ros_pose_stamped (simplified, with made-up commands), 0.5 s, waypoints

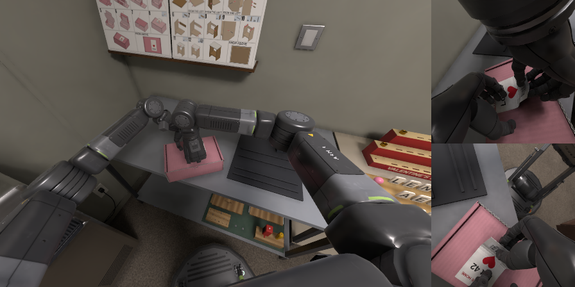R 491 -30 907, 57 2 -82, -81 -14 -57, 0, tips 15 43 124, 20 54 125, 4 53 125, -12 48 121, -28 67 109. L 538 12 906, -17 2 -99, -27 96 7, 45, tips 15 -17 124, 21 -77 125, 4 -77 125, -13 -78 121, -28 -80 109. Base. Head -12 44. Camera 95 -17 1381, 67 -15 -73, -21 -98 1
right_pose: {position: {x: 0.4907, y: -0.0304, z: 0.9074}, orientation: {x: -0.724, y: 0.623, z: -0.217, w: 0.204}}
right_gripper: {position: 0.0000}
right_thumb: {thumb_x: 0.0148, thumb_y: 0.0428, thumb_z: 0.1238}
right_index: {index_x: 0.0202, index_y: 0.0539, index_z: 0.1249}
right_middle: {middle_x: 0.0043, middle_y: 0.0528, middle_z: 0.1253}
right_ring: {ring_x: -0.0124, ring_y: 0.0482, ring_z: 0.1211}
right_little: {little_x: -0.0277, little_y: 0.0667, little_z: 0.1093}
left_pose: {position: {x: 0.5383, y: 0.0121, z: 0.9055}, orientation: {x: 0.138, y: -0.987, z: -0.022, w: 0.083}}
left_gripper: {position: 0.0451}
left_thumb: {thumb_x: 0.0151, thumb_y: -0.0168, thumb_z: 0.1242}
left_index: {index_x: 0.0206, index_y: -0.0769, index_z: 0.1251}
left_middle: {middle_x: 0.0043, middle_y: -0.0768, middle_z: 0.1253}
left_ring: {ring_x: -0.0127, ring_y: -0.0778, ring_z: 0.1214}
left_little: {little_x: -0.0277, little_y: -0.0797, little_z: 0.1091}
base: {forward: 0.0000, left: 0.0000, turn_left: 0.000}
head: {pan: -0.208, tilt: 0.777}

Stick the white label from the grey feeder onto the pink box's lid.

right_pose: {position: {x: 0.4901, y: -0.0302, z: 0.9080}, orientation: {x: -0.723, y: 0.622, z: -0.218, w: 0.204}}
right_gripper: {position: 0.0004}
right_thumb: {thumb_x: 0.0159, thumb_y: 0.0560, thumb_z: 0.1187}
right_index: {index_x: 0.0199, index_y: 0.0444, index_z: 0.1211}
right_middle: {middle_x: 0.0046, middle_y: 0.0485, middle_z: 0.1232}
right_little: {little_x: -0.0276, little_y: 0.0664, little_z: 0.1093}
left_pose: {position: {x: 0.5384, y: 0.0123, z: 0.8964}, orientation: {x: 0.139, y: -0.987, z: -0.021, w: 0.081}}
left_gripper: {position: 0.0454}
left_thumb: {thumb_x: 0.0154, thumb_y: -0.0163, thumb_z: 0.1241}
left_index: {index_x: 0.0206, index_y: -0.0771, index_z: 0.1251}
left_middle: {middle_x: 0.0043, middle_y: -0.0769, middle_z: 0.1253}
left_ring: {ring_x: -0.0125, ring_y: -0.0782, ring_z: 0.1214}
left_little: {little_x: -0.0276, little_y: -0.0796, little_z: 0.1092}
